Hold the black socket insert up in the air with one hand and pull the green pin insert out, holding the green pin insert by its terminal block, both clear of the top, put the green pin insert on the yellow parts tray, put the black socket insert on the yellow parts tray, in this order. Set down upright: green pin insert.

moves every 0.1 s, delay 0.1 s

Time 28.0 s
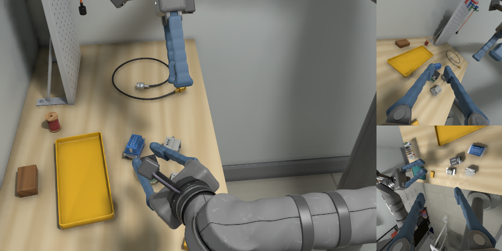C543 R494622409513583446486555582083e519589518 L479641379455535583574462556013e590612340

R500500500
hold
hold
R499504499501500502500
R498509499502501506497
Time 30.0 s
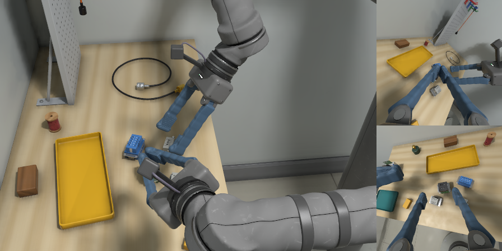C543 R488654402444577469468514594072e516575499 L479640379456534583574462556000e590612340

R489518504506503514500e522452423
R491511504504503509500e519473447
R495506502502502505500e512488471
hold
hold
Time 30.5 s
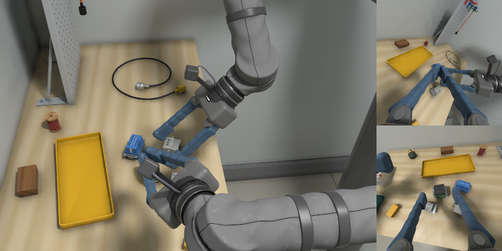C543 R485663402428566477470501595072e522556471 L479640379456534583574462556000e590612340

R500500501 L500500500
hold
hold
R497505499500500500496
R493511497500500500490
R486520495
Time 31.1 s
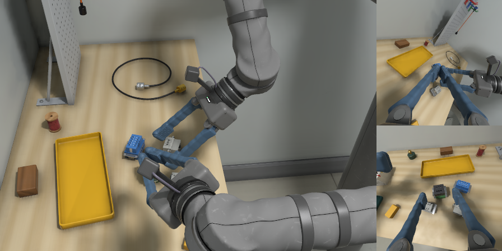C543 R485663403428565477470500595072e522556470 L479640379455534583574462556000e590612340

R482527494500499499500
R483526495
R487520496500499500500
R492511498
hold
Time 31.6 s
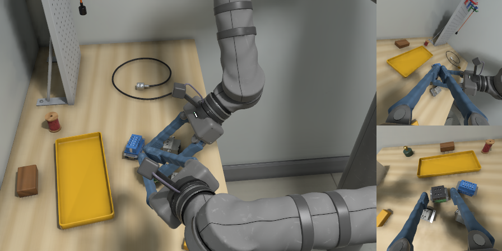C543 R479672401428566477470500595062e522565469 L479640379455534583574462556000e590612340

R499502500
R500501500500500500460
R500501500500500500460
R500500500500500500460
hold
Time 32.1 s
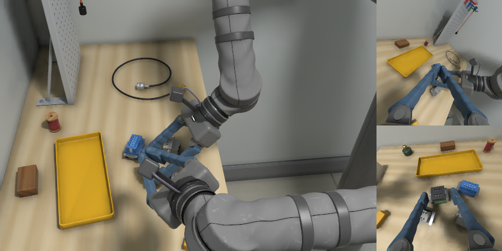C543 R478674400428566477469500595062e522566469 L479640379455534583574462556000e590612340

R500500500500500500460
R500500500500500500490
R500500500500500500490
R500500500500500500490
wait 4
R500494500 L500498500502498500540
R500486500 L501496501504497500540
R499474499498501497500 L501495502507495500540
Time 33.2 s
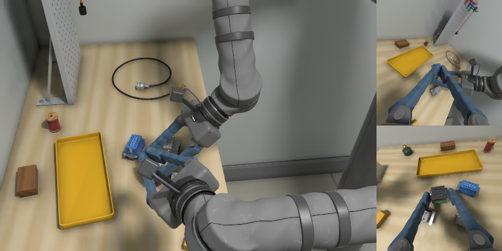C543 R478673400428566477469500595049e522566469 L479640379455534583573461556000e591612340

R499465499495503493500 L501494503509493500540
R497465499491505489500 L501493503510492501540
R497471498488506485500 L502492503510492501540
R497478498486506483500 L502492503510492501529
R497482498485507482500 L501492504510492500500
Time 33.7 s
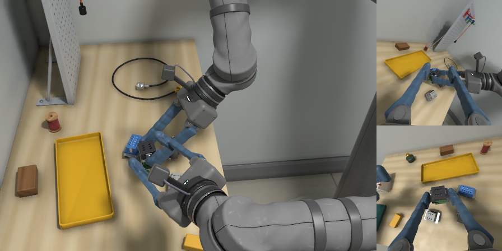C543 R477662400433570475473509596049e520557477 L480638380448525582569456557050e597618339

R497483498485507482500e492496535 L501492503510492500500
R496483498485507482500e494498533 L501492503510492501500
R496483497484507483500e495499532 L502493502510492501500
R497483497484507483500e496501531 L502492503510492501500
R497483497484507482500e496503530 L501493503510492501500
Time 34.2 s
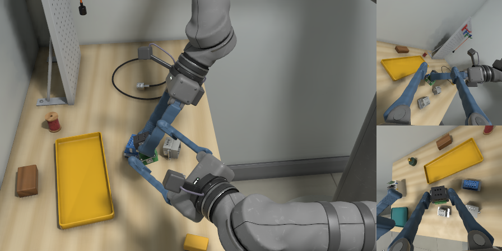C543 R476655399449579465489534593049e517555491 L480635381439514578562448558066e604625339

R497482498485506482500e497505528 L501493503511492501500
R496482498485507482500 L501492503511492501500
R497482497485507482500 L501492503510492500500
R497482497485507482500 L502492503510492500500
R496482498485507482500 L502492502510492501500
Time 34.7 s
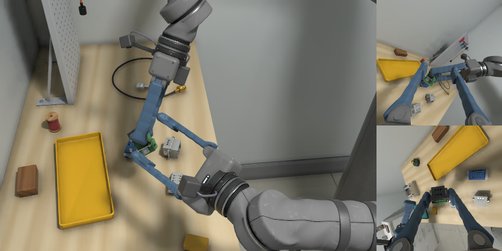C543 R475648398465580452510554584049e516557502 L481632382430503571556439557066e610631341

R496482498485507482500 L502493502510492501500
R496483498484507482500 L501493502510492501500
R496482498484507483500 L501492502510492501500
R497482498484507483500 L501492503510492501500
R497482497485507483500 L502493503510492500500
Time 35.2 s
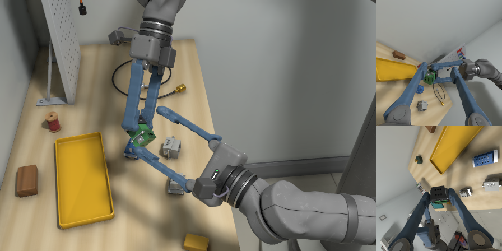C543 R473640397481574436536566566049e516564512 L481628383422492562549431553066e616637345

R496482498485507482500 L501493502510492500500
R496482497485507482500 L502493502510492500500
R495481498485507482500 L502493502510492501500
R496481498484507482500 L502493502509493501500
R496481498484507482500 L501495502508494501500
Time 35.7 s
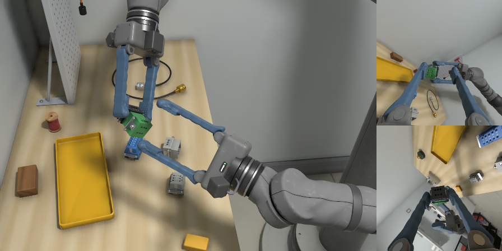C543 R472632396491563423559566547049e517574518 L482625384415484550543424548066e621642350

R496482498485507483500 L500496501
R496482498486507484500
R497485498488505486500 L500499500
R497489499491504490500
R498494500494502494500
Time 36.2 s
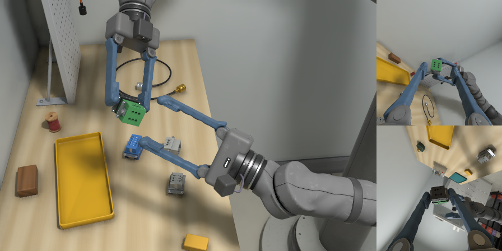C543 R470625395496548412576558529049e519583521 L482624385413480545541421545066e622645353

hold
hold
hold
L495499502501500500496
L489499505501500500488
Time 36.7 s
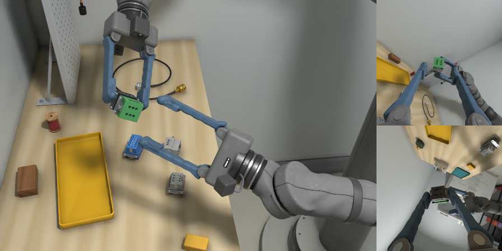C543 R470623395497542409581554523049e519586522 L482624385413480545541421545066e622645354

L480497510502500500500
L474496513502499500500e475494511
L474496513e476494510
L480497509e481494506
L488498505e489496503
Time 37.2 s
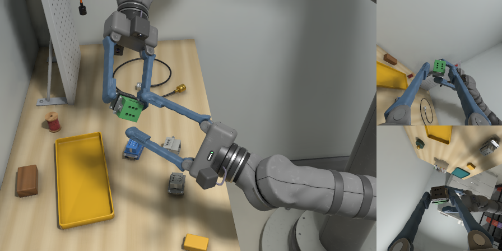C543 R470623395497542409581554523049e519586522 L474622389413479544541420543054e615643358

Le495498501
hold
L500500500500500499460
L500500500500500500460
L500500500500500500460
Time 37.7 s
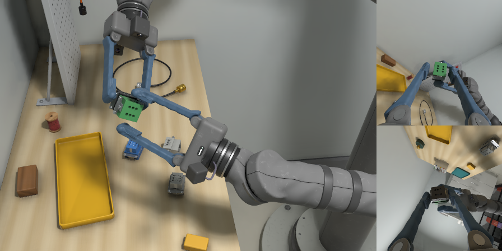C543 R470623395497542409581554523049e519586522 L471622390412479543541420543054e612642358

hold
L500500500500500500460
L500500500500500500490
L500500500500500500490
L500500500500500500490
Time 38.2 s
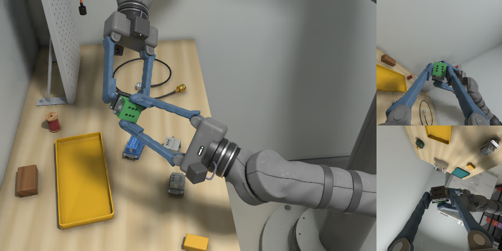C543 R470623395497542409581554523049e519586522 L471622390412479543541420543033e612642358

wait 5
L502499497
L503499494
L505498491
L506497488
L507496486
L507496484
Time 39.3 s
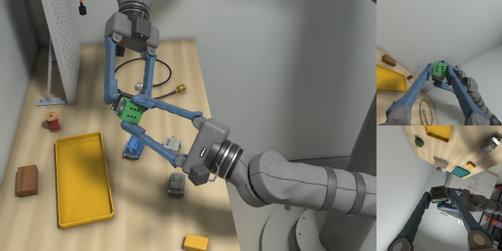C543 R471623394498542409581554523049e519586522 L473621389412479544541420543033e613642357

L507496483
L507496482
hold
hold
hold
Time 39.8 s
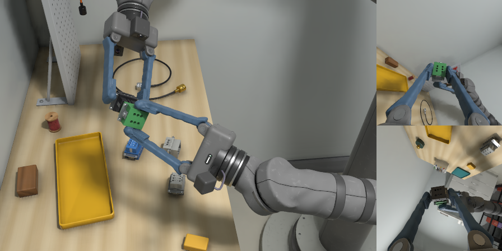C543 R470623395497542409581554523049e519586522 L474620384412479543540419543033e615642354

hold
hold
L500499500
Le499503507
Le498506515
Le498509523
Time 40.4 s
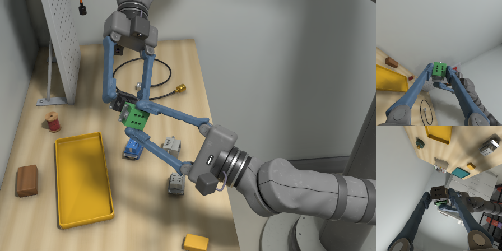C543 R470623395497542409581554523049e519586522 L475620383412479543541420543033e615642354

Le497509524
L500501495499499499500
R500501500500501500500 L500503492497499497500
R497503502501503498500 L495511492491498494500e500492481
R494506504501506496500 L488519497486497490500e495484470
